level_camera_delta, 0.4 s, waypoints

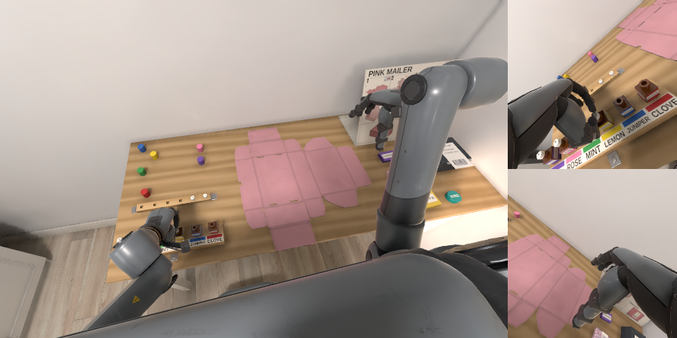R 291 392 387, 0 100 0, -21 0 98, 96, tips 17 -13 122, 29 106 123, 6 107 125, -18 107 121. L -242 638 204, -2 100 0, 18 1 -98, 2, tips 17 -32 108, 25 -56 109, 6 -45 63, -13 -42 57. Base. Camera 713, 0 83 55, 100 0 0

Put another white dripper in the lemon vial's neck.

R500500500 L500500500500500500502t500501500i500499500m500500500r500501501 B500500500
